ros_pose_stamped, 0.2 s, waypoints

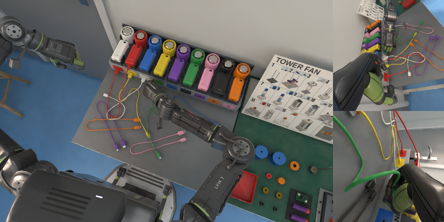R 549 53 27, 72 0 -70, 1 100 1, 0, tips 18 39 105, 20 49 106, 6 43 71, -9 40 63, -21 39 56. L 431 337 222, 0 -1 -100, -28 96 -1, 26, tips 16 -19 106, 16 -75 107, 6 -44 74, -10 -40 66, -21 -39 59. Base. Camera 167 -133 951, 30 10 -95, 35 -94 1
right_pose: {position: {x: 0.5485, y: 0.0533, z: 0.0270}, orientation: {x: 0.008, y: 0.921, z: 0.002, w: 0.390}}
right_gripper: {position: 0.0000}
right_thumb: {thumb_x: 0.0180, thumb_y: 0.0391, thumb_z: 0.1047}
right_index: {index_x: 0.0198, index_y: 0.0495, index_z: 0.1057}
right_middle: {middle_x: 0.0064, middle_y: 0.0432, middle_z: 0.0708}
right_ring: {ring_x: -0.0094, ring_y: 0.0398, ring_z: 0.0629}
right_little: {little_x: -0.0211, little_y: 0.0393, little_z: 0.0565}
left_pose: {position: {x: 0.4314, y: 0.3367, z: 0.2216}, orientation: {x: -0.139, y: 0.990, z: -0.004, w: 0.001}}
left_gripper: {position: 0.0257}
left_thumb: {thumb_x: 0.0161, thumb_y: -0.0188, thumb_z: 0.1064}
left_index: {index_x: 0.0163, index_y: -0.0751, index_z: 0.1074}
left_middle: {middle_x: 0.0063, middle_y: -0.0439, middle_z: 0.0738}
left_ring: {ring_x: -0.0102, ring_y: -0.0400, ring_z: 0.0657}
left_little: {little_x: -0.0212, little_y: -0.0394, little_z: 0.0594}
base: {forward: 0.0000, left: 0.0000, turn_left: 0.000}

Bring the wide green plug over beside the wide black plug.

right_pose: {position: {x: 0.5571, y: 0.0519, z: 0.0276}, orientation: {x: 0.008, y: 0.921, z: 0.002, w: 0.390}}
right_thumb: {thumb_x: 0.0180, thumb_y: 0.0430, thumb_z: 0.1035}
right_index: {index_x: 0.0203, index_y: 0.0451, index_z: 0.1038}
right_middle: {middle_x: 0.0064, middle_y: 0.0432, middle_z: 0.0684}
right_ring: {ring_x: -0.0094, ring_y: 0.0401, ring_z: 0.0605}
right_little: {little_x: -0.0206, little_y: 0.0402, little_z: 0.0545}
left_pose: {position: {x: 0.4313, y: 0.3368, z: 0.2216}, orientation: {x: -0.139, y: 0.990, z: -0.004, w: 0.001}}
left_thumb: {thumb_x: 0.0165, thumb_y: -0.0188, thumb_z: 0.1064}
left_index: {index_x: 0.0163, index_y: -0.0751, index_z: 0.1073}
left_middle: {middle_x: 0.0063, middle_y: -0.0438, middle_z: 0.0736}
left_ring: {ring_x: -0.0103, ring_y: -0.0399, ring_z: 0.0654}
left_little: {little_x: -0.0215, little_y: -0.0394, little_z: 0.0588}
base: {forward: 0.0001, left: -0.0001, turn_left: 0.000}
